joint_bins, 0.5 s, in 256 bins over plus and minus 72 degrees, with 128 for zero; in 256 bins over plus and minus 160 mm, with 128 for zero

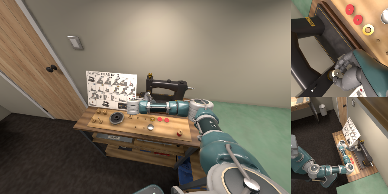R joints 61 39 -81 104 12 -104 -103, 606 -232 175, 87 -49 0, -19 -33 -92, 17, tips 15 30 124, 24 62 125, 6 62 125, -10 41 65, -21 39 59. Torso joints 728. Base. Head -21 44. Camera 131 -32 653, 67 -25 -69, -35 -94 0

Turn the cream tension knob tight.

111 146 148 144 124 169 170 3 128 133 127 127 125 127 128 125 127 128 128 124 128 128 126 128 128 128 128 128 128
